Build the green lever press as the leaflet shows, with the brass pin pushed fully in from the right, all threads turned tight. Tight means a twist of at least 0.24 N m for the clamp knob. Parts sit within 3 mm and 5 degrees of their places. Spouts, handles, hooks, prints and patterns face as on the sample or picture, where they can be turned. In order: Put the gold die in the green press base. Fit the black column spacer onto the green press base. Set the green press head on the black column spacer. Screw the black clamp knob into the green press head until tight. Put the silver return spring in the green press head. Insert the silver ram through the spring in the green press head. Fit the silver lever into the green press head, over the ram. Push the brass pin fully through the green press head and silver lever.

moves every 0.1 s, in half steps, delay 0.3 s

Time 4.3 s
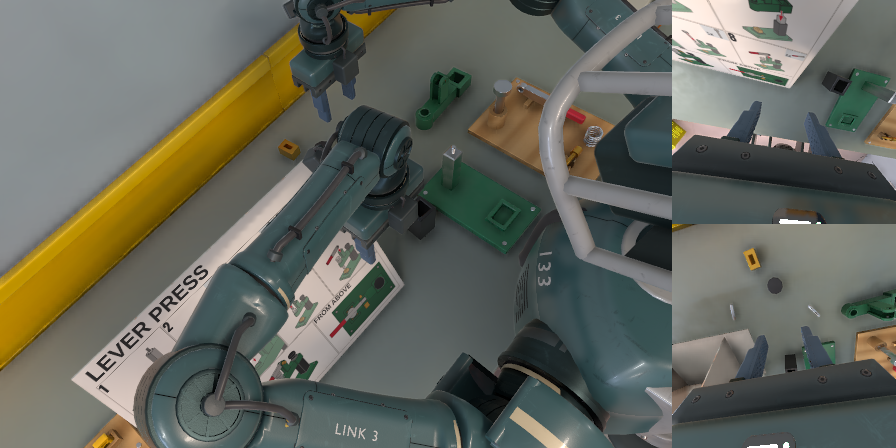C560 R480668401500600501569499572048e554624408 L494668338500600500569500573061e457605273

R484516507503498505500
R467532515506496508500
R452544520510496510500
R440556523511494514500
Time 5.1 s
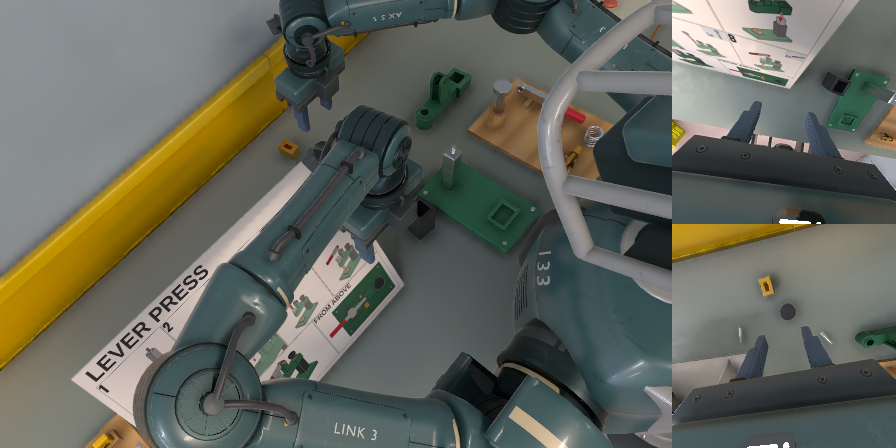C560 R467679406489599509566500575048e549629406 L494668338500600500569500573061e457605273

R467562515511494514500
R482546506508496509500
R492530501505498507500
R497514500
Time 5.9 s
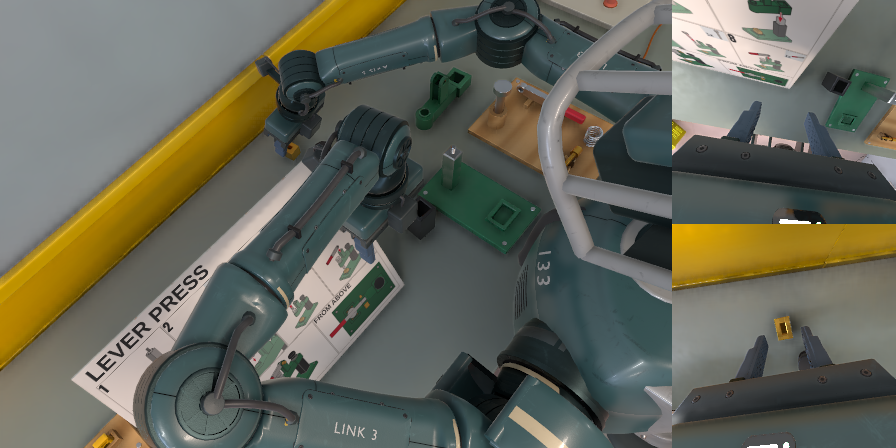C560 R453700412473594520561501579048e543642403 L494668338500600500569500573061e457605273

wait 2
R499508502
R497516503501500498488
R493526505
R491532505502502501500
R492530506
R496520505500500500500
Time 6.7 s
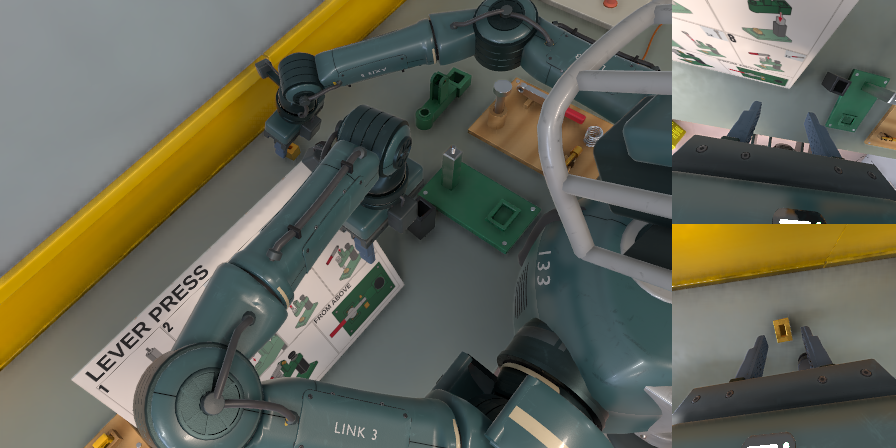C560 R453702412473594521561500579043e542643403 L494668338500600500569500573061e457605273

R499510502
hold
hold
R500500500500500500464
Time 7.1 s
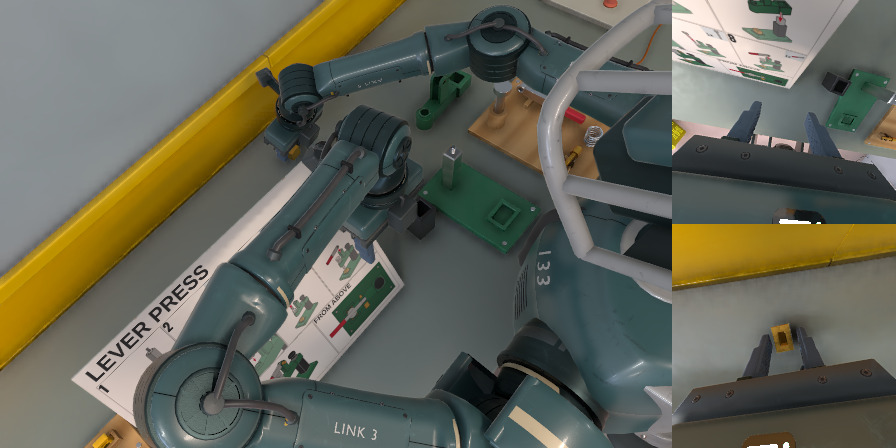C560 R451708413473594521562500579036e541646401 L494668338500600500569500573061e457605273

hold
hold
hold
hold
hold
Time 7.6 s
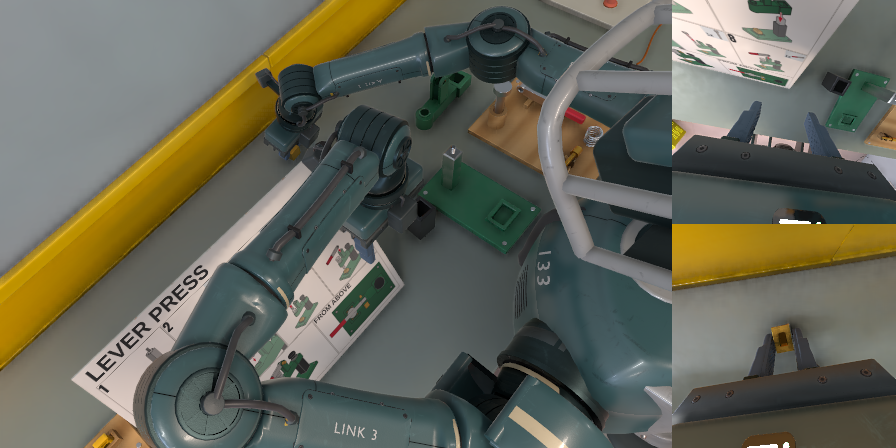C560 R451708413473594521562500579023e540647401 L494668338500600500569500573061e457605273

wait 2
R500492500 L494504492
R503482500500502500500 L486512483
R514472493498506499500 L471522469
R531468484496512499500 L459528459
R551464472496522499500 L454532452
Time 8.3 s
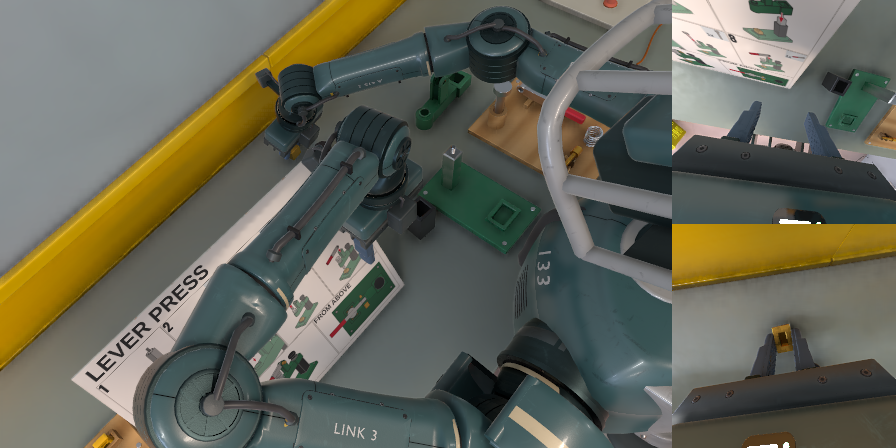C560 R451708413473594521562500579022e540646401 L493668337500600500569500573061e456605272

R568458465494530498500 L457532455
R579456461493532496500 L469524465
R584456458494534495500e545450524 L481514479e498512470
R585458456494536495500e542450519 L490506490e501502486
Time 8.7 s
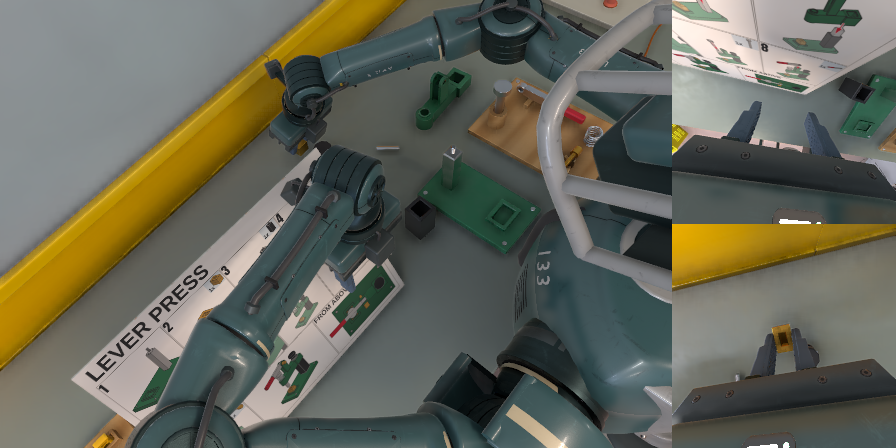C560 R458701410476594522569501572022e546640406 L485674329500600500569500573061e452612262

R584460458494536495500e541458516
R584460458494536495500e541462513
R584462458495536496500e538466510
R584462458498536496500e538464508
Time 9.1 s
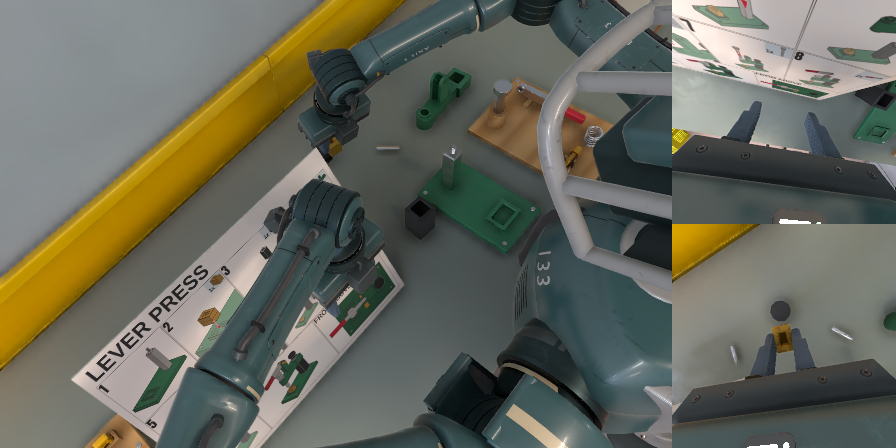C560 R476692401483596523585502552022e556630412 L480678323500600500569500573061e451616254

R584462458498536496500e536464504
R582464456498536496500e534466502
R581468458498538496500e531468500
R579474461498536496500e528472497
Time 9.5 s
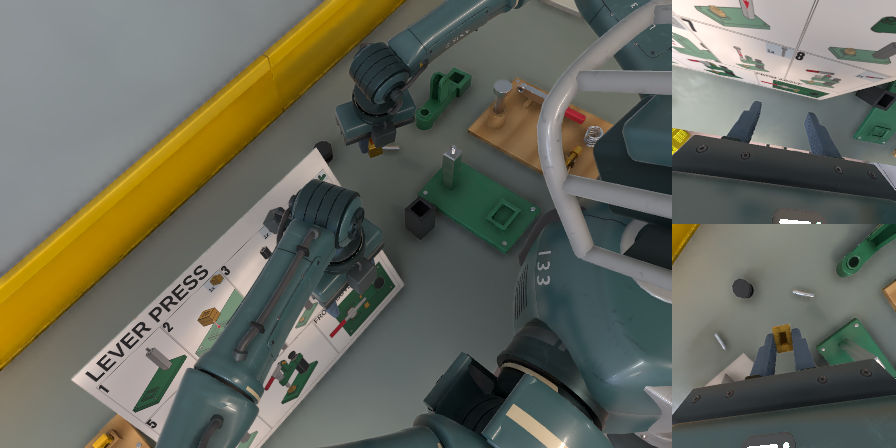C560 R495683391492597524596502527022e565622414 L480677323500600500569500573061e451615255

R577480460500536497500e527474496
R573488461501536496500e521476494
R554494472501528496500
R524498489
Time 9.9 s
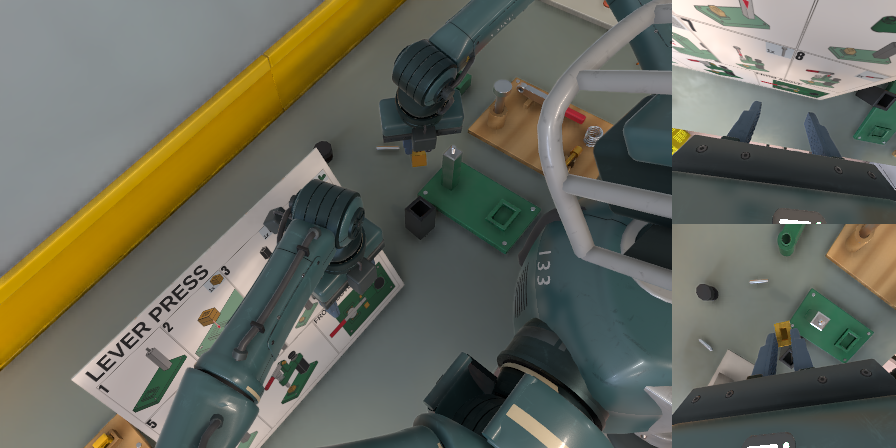C560 R512677382500597524600500500011e572615414 L480678323500600500569500573061e451615255

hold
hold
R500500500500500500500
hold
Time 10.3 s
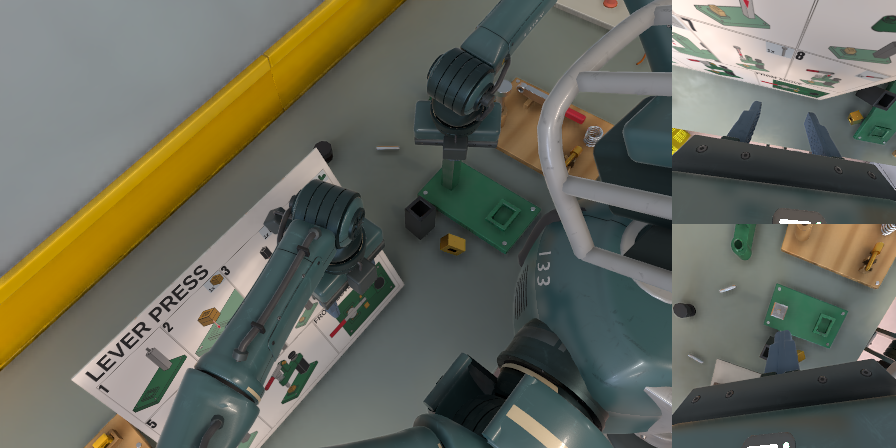C560 R524675377506597524598499481000e575611413 L480678323500600500569500573061e451616255

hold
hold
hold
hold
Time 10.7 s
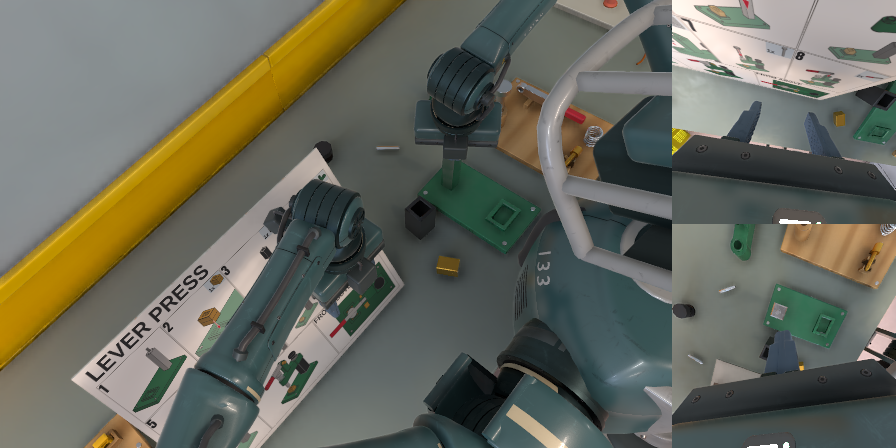C560 R524675377506597524598499481000e576611413 L480678323500600500569500573061e451616255

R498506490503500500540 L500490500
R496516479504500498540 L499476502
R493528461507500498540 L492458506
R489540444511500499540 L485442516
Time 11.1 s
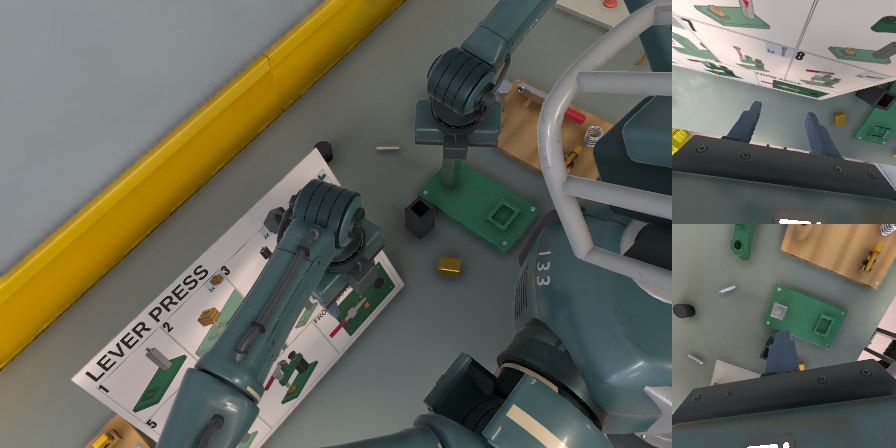C560 R524675377506597524598499481000e576611413 L480678323500600500569500573061e451616255

R486550429514500499538 L471432526
R485554420517502498500 L460430537
R483556419517502498500 L459440541e510476529
R485558420515500497500 L461452538
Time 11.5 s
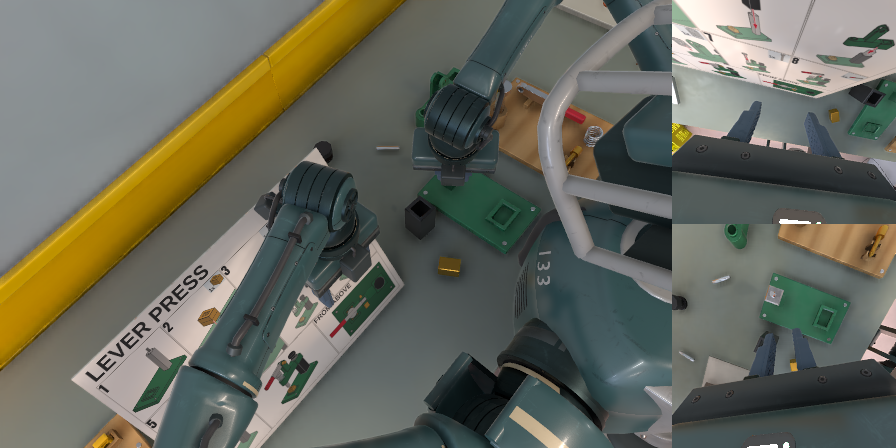C560 R522683366508595531598499480034e559610404 L478667326500600500569500573061e453612256

R487550427514500499500 L473468527
R488544436511500499500 L485482516
R493532455508500499500 L492492506
R496518473506500499500
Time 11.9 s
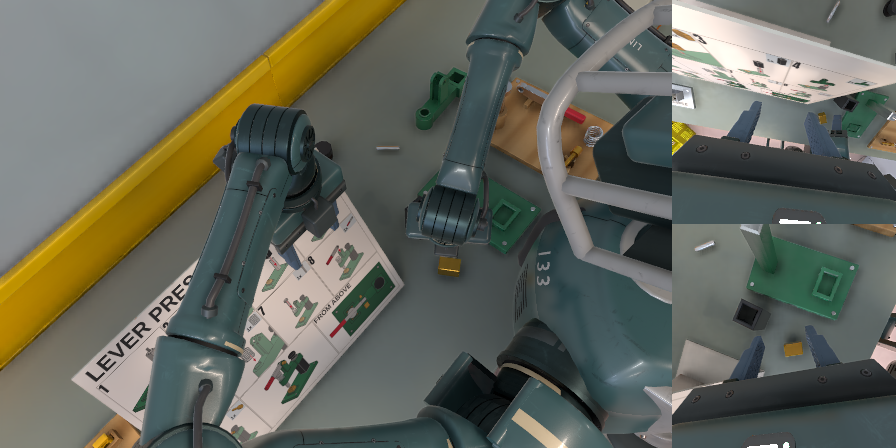C560 R519694351510590542598499479058e543613390 L470655333500600500569500573061e454609260

R499508486
hold
hold
hold
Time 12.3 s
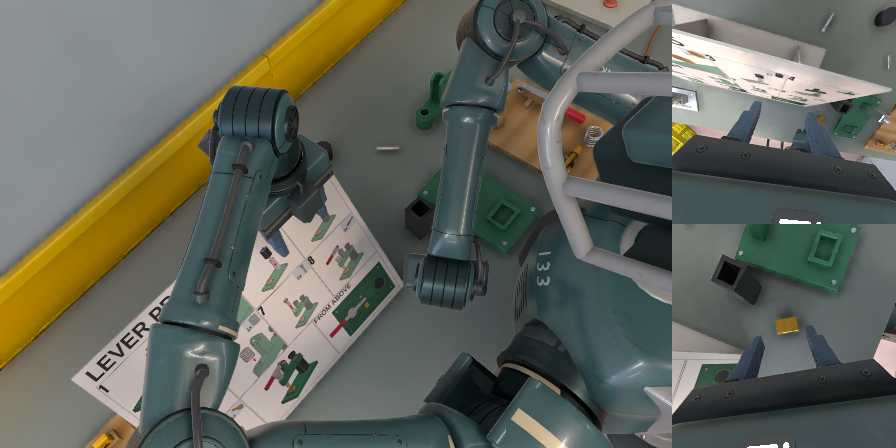C560 R517701341511586549598500479058e533617376 L467652335500600500569500573061e454608262

hold
hold
hold
R504508508500502500500e502496501
R507518514500504500489
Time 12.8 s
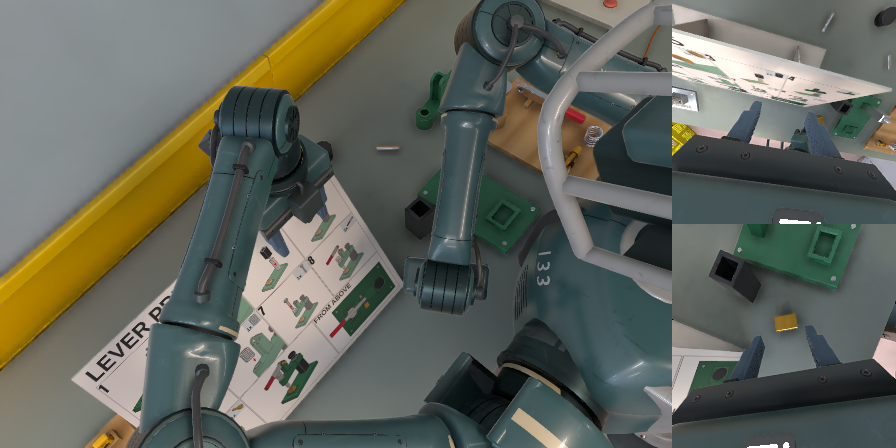C560 R517701340510587549598500479058e533618375 L467653335500600500569500573061e454608262

R509530520
R509536523498502499500
R508532519498502499500
R505524512
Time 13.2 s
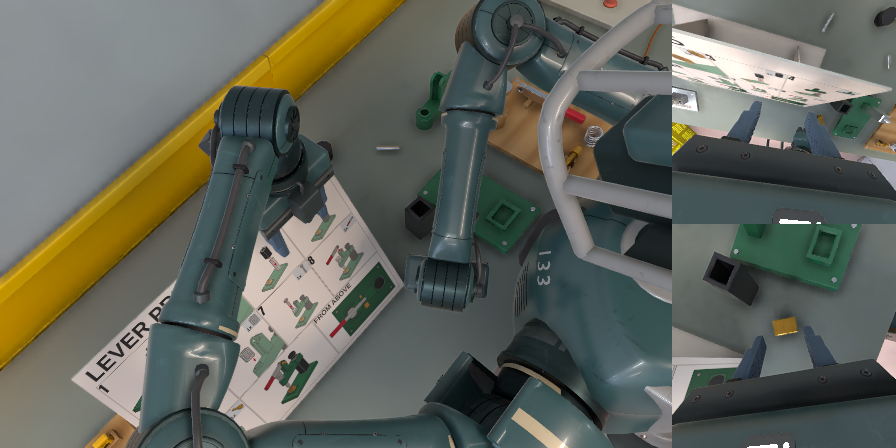C560 R518704342511587549597500477049e533617376 L467653335500600500569500573061e454608262

R502512507
hold
hold
R500500500500500500460
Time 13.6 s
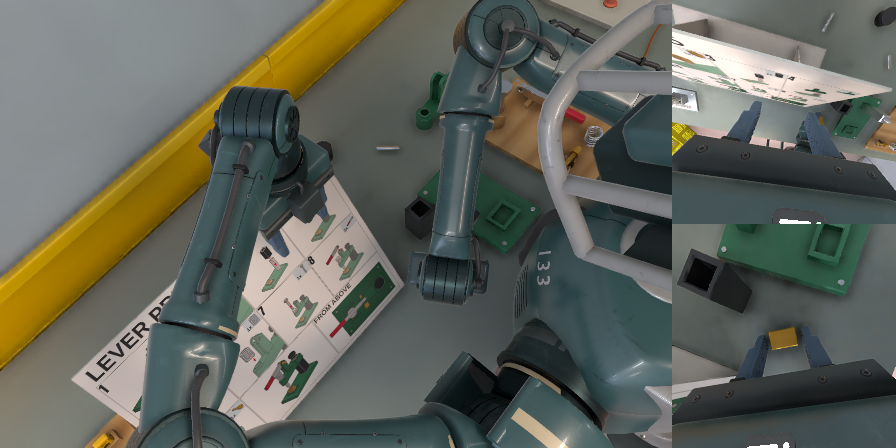C560 R519710346512587548597499476047e532621378 L467653335500600500569500573061e454608262

R500500500500500500460
R500500500500500500460
hold
hold
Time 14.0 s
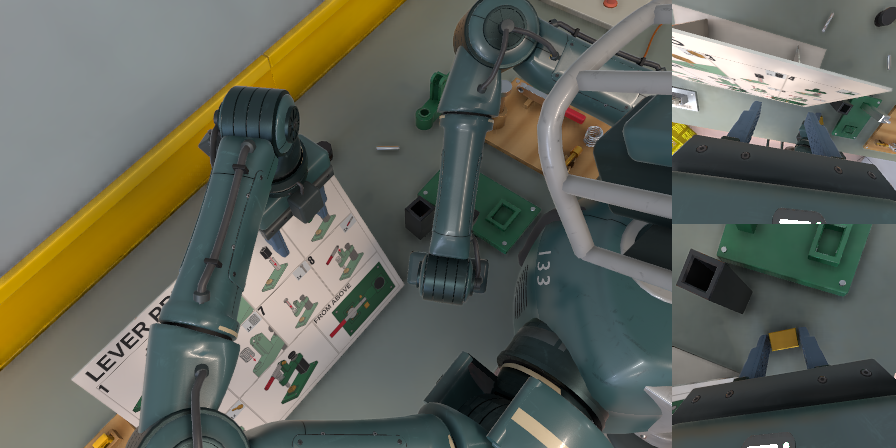C560 R519710346512587548597500476037e532621379 L467653335500600500568500573061e454608262

hold
R500488500 L501502493
R499472502 L500506482
R491450508494498498500 L499514463
R483432517489494494500 L497520446
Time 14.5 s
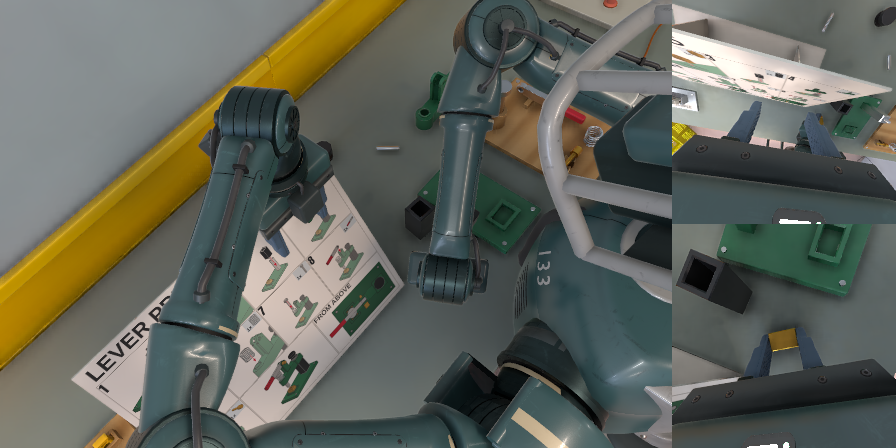C560 R519710346512587548597499476034e532621379 L467653335500600500569500573061e454608262

R473422530482490490500 L496526432
R467420537475486490500 L495528424
R463424542473484488500 L497526428
R462428544473482488500 L498522442
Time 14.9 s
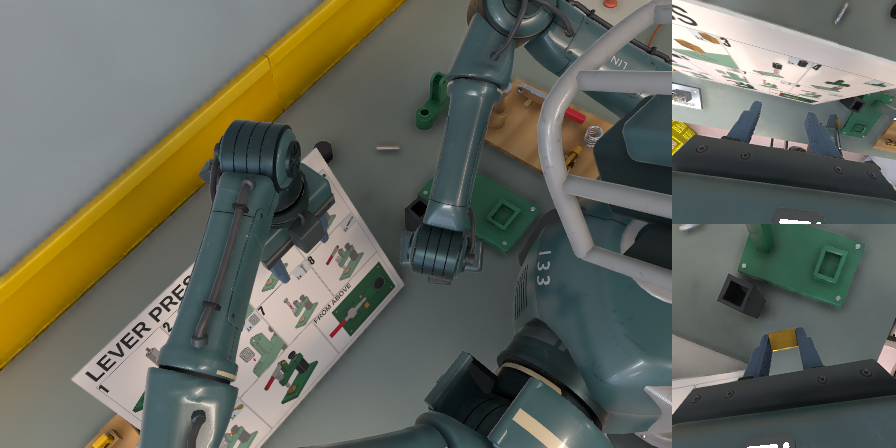C560 R517698349513589543598495480034e537616384 L467656326500600500569500573061e453611255

R462434544472482490500 L497516459e507520459
R462438544471482492500 L499510476
R462438544471482492500 L502504488
R462438544471482492500
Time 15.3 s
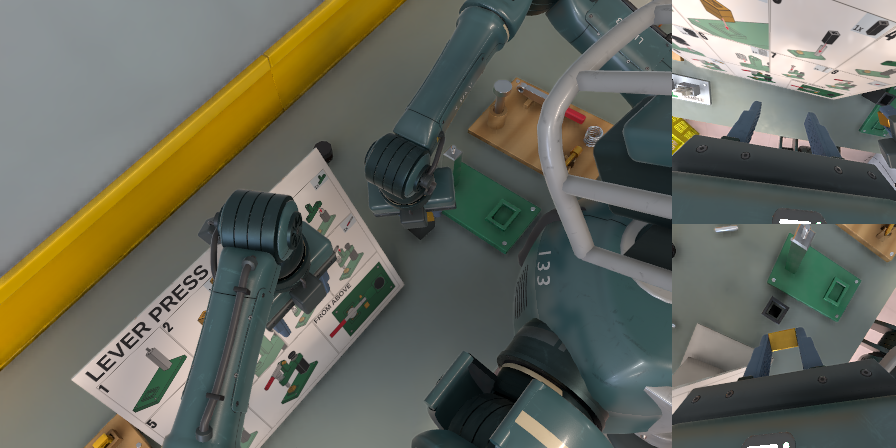C560 R508681358517595525599484494034e548614398 L466662311500600500568500573061e453620240

R463440542471482494500e503504505
R464444541471482494500e502490494
R464456541470482496500e495488488
R465476536471482497500e489500488
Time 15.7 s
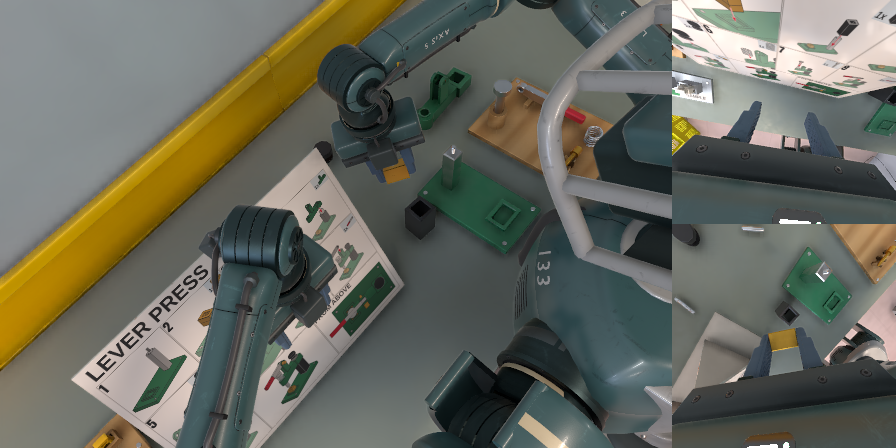C560 R500667367521598504597478512034e552617404 L467663309500600500568500573061e454622236

R468500533470482499500e483520496
R472524528470482499500
R475556524469484500500
R481580520470484502500
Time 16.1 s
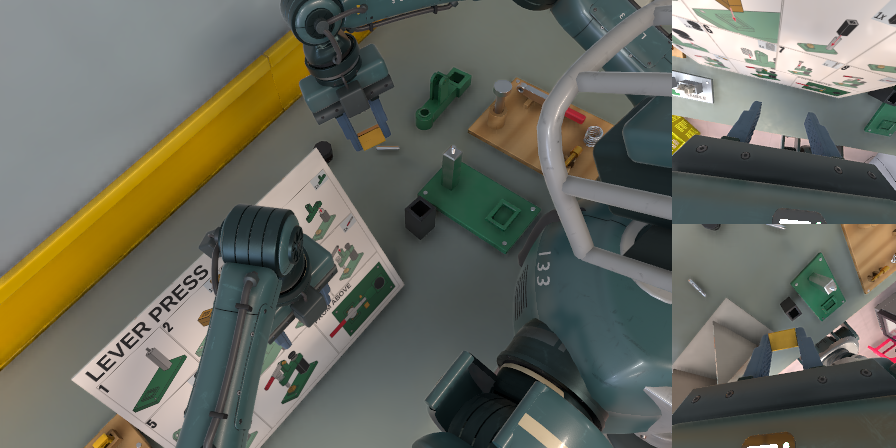C560 R492659376525596485593480530034e551616402 L467663309500600500568500573061e454622236

R486592514475486503500
R491598508480490502500
R495602503483492502500
R497602500485492503500
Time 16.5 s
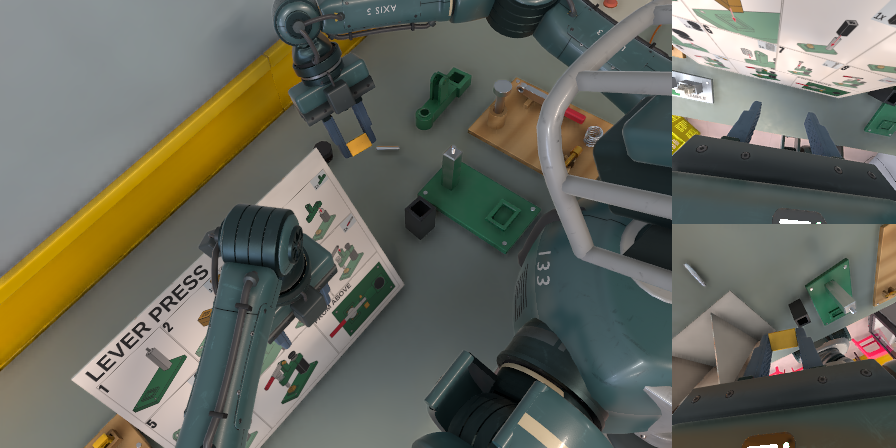C560 R487672381528590466588490546034e547628404 L466663309500600500568500573061e454622236

R498592499487494503500e494552501
R500582500492496501500e493542496
R500558500494496501500
R501536498496498502500
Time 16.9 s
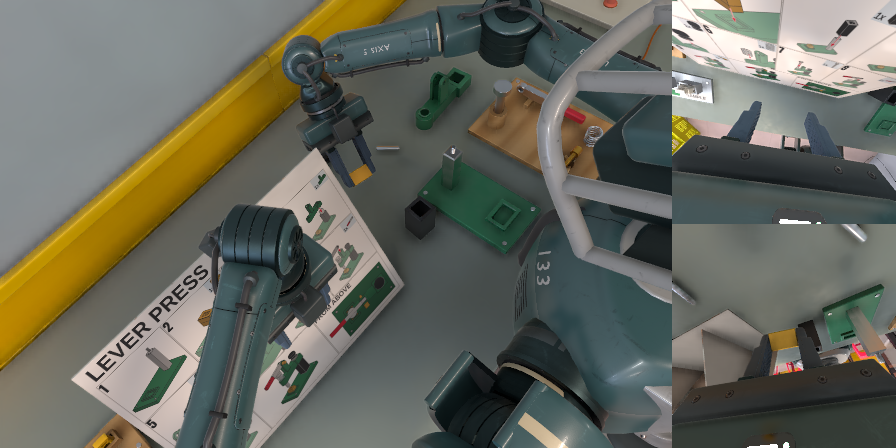C560 R486695381529585456585498552034e545644406 L466663309500600500568500573061e454622236

R500522500
R500516500500500500500
R498514499
R500512500
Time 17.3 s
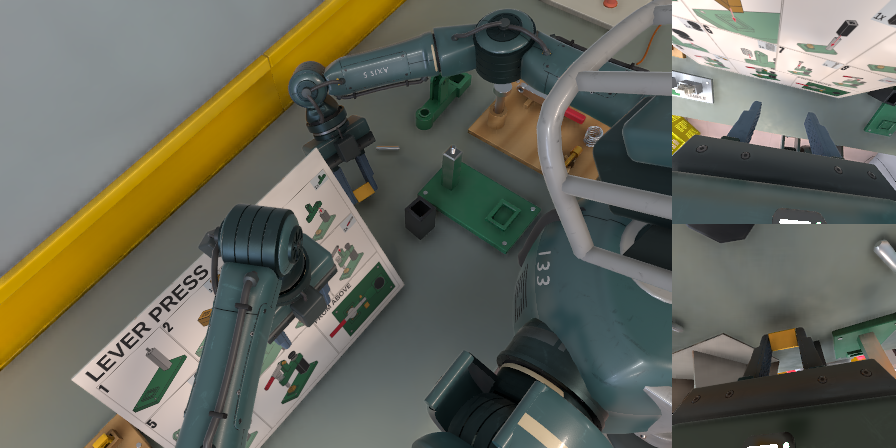C560 R486707382530583453584501554034e544651405 L466663309500600500568500573061e454622236

R500508500
hold
hold
R500508500500500500516
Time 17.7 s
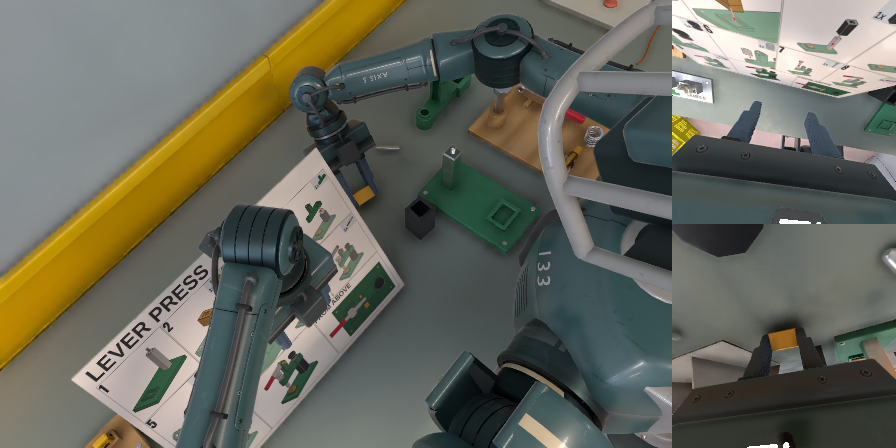C560 R486709381530583453584500554034e543653404 L467662309500600500568500573061e454622236

hold
hold
hold
hold
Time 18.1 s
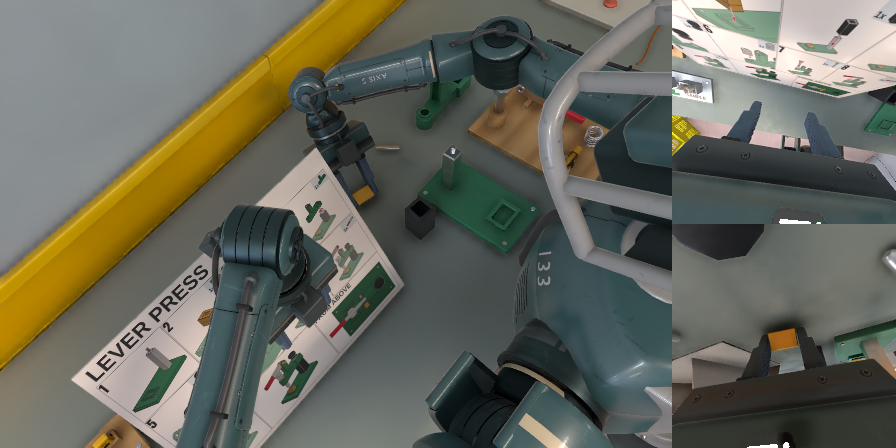C560 R486710382531583453584499554041e543653404 L467663309500600500568500573061e454622236

hold
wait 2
R496488507
R491476514
R486464520
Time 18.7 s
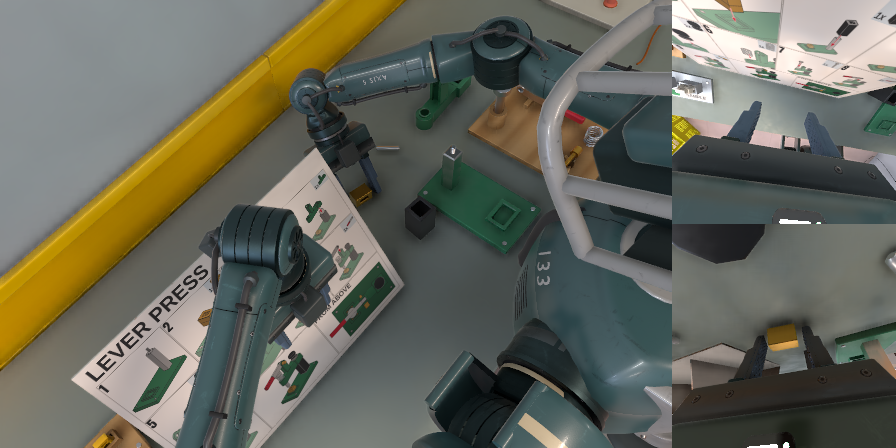C560 R486710381530583453584500554050e543654404 L467663309500600500568500573061e454622236

R485458521502500501500
R490466515511500506500
R496480507518500512508
R503492497524500517500
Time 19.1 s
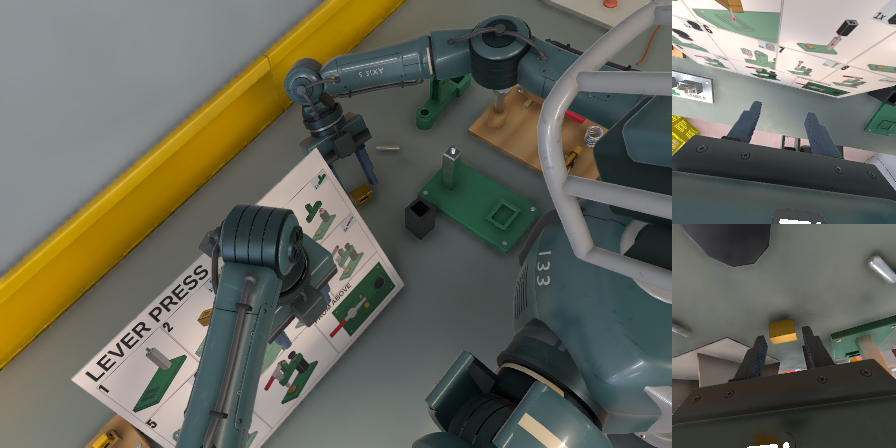C560 R484705384530583453584500554050e542652402 L467663309500600500568500573061e454622236

R505498491530500520500
R506500489532502521500
R507500488530502520500
R509502486530500520500e524460512
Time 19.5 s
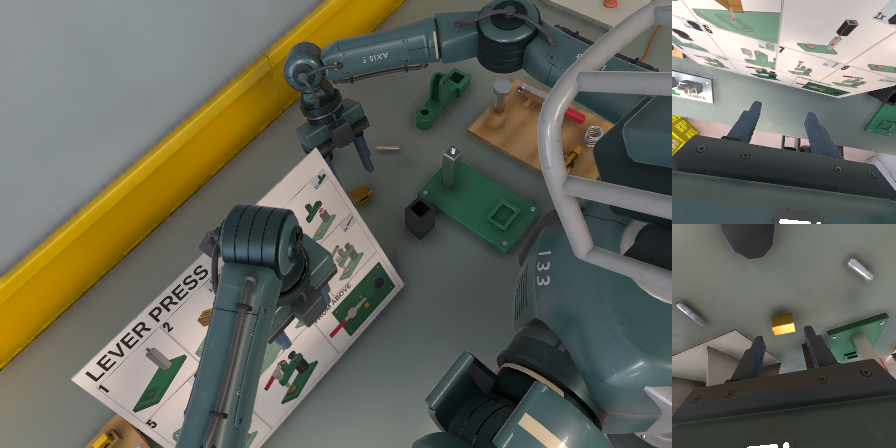C560 R483700386523590464584500554058e545645406 L467663309500600500568500573061e454622236

R509504486532500521500
R509502486530500520500
R509500486529500518500
R506500489526500516500
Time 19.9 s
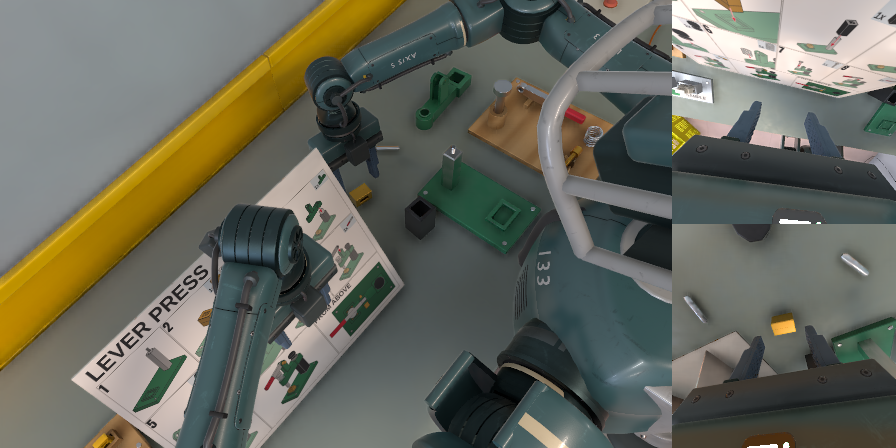C560 R485700383508599487584500554058e552637411 L467663309500600500568500573061e454622236

R505500491518500512500
R502500494509500508500
hold
hold
